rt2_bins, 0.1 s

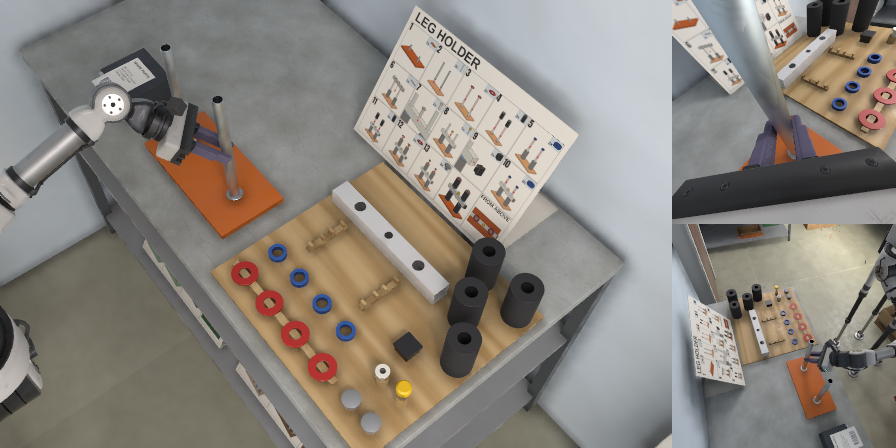R 769 226 934, 59 -57 -57, -70 -72 0, 22. Camera 324 -583 2039, 37 41 -83, 74 -67 0

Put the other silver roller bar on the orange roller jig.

0 128 128 127 128 128 128 230
